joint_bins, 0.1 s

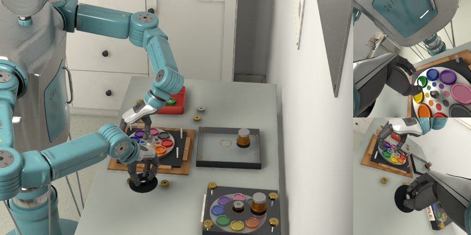R joints 82 74 -82 120 88 -48 -11, 446 -247 93, 0 0 -100, 58 81 0, 22, tips 15 29 124, 24 65 125, 6 66 125. L joints 91 7 -94 78 120 -81 -88, 389 -36 71, 0 0 -100, 90 43 0, 42, tips 15 -18 124, 24 -75 126, 7 -75 125. Torso joints 269. Base. Camera 690 -1465 1150, -10 82 -57, 99 12 -1

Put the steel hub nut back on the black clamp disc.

130 122 129 133 119 124 144 19 128 128 128 128 128 128 128 128 128 130 139 130 136 128 133 138 100 128 126 128 128 130 128 128 129 128 128 128 128 128
